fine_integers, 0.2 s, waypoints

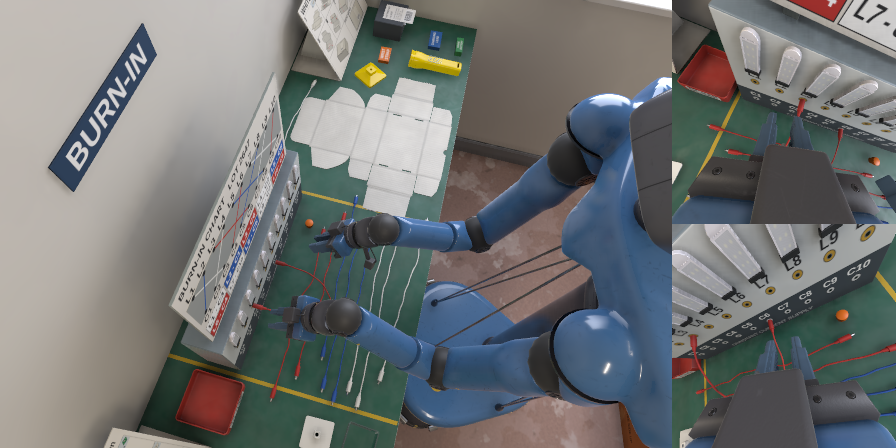R 591 -20 926, 73 9 -68, -14 -95 -27, 22. L 622 217 977, 71 5 -70, 16 -98 8, 22. Base. Camera 437 434 2066, 10 -42 -90, -96 -27 2
59131,-1962,92645,-26867,3568,-11440,2229,62183,21717,97708,28727,2803,12015,2228,0,0,0

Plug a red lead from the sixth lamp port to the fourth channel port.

58763,-3838,92731,-27406,5752,-11941,2229,61025,24345,97692,29175,5136,12235,2228,3,19,-2
